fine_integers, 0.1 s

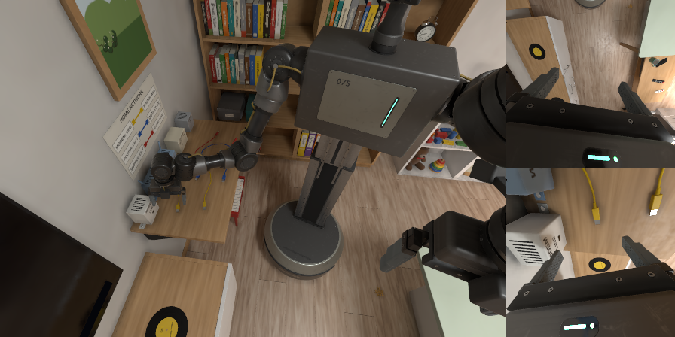R 453 -570 105, 19 -4 -98, -52 84 -14, 110. L 589 143 636, 0 0 -100, 0 100 0, 110. Base. Camera 754 -43 969, -56 -26 -79, -42 91 0
45336,-57045,10547,-8231,28486,-1402,11000,58942,14304,63590,-3,-31406,-12,11000,0,0,0

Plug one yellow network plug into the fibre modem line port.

42801,-57581,9422,-8038,28617,-989,11000,58966,14315,63569,0,-31405,-7,11000,4,0,-1
